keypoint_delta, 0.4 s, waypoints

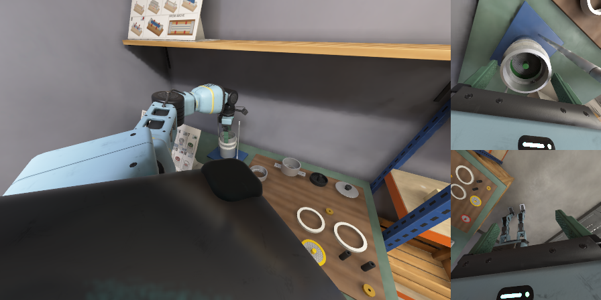R 459 115 -151, 1 100 0, 44 -1 -90, 110. L 14 442 698, 0 100 0, -15 0 -99, 106. Base. Head 64 38. Camera 598, 0 62 79, 100 0 0

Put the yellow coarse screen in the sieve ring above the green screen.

L498459479500501500499501500 B500500500 E500500
